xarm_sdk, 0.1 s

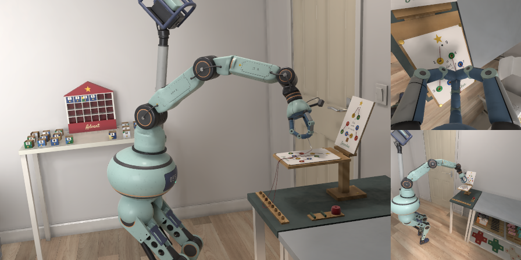R 703 -184 1048, 35 -39 -85, -35 -90 27, 0, tips 0 -6 132, 7 2 132, -7 3 132. Base. Camera 901 -1901 1517, -34 91 -24, 94 34 -7
arm.set_servo_cartesian([702.7, -183.9, 1047.8, 162.6, -26.6, -13.1])
arm.set_gripper_position(0)
arm.move_thumb(0.0, -6.1, 131.8)
arm.move_index(6.6, 2.1, 132.3)
arm.move_middle(-6.6, 3.1, 132.4)
base.move(0.0, 0.0, 0.0)

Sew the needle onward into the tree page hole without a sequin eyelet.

arm.set_servo_cartesian([703.6, -183.1, 1047.9, 162.6, -26.6, -13.1])
arm.move_thumb(0.0, -0.3, 126.4)
arm.move_index(-4.5, -2.2, 124.3)
arm.move_middle(4.2, -2.7, 124.3)
base.move(0.0, -0.1, 0.0)
